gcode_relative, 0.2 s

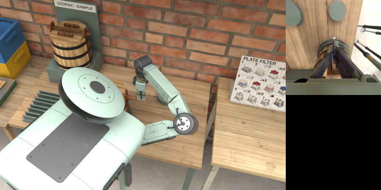R 524 43 265, -1 0 -100, -94 -34 1, 0. Base. Camera -328 -484 1423, 56 34 -75, 55 -84 3

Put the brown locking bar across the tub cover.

G91 G1 X-3.5 Y8.4 Z-0.1 A0.0 B0.0 C0.0 S0.5
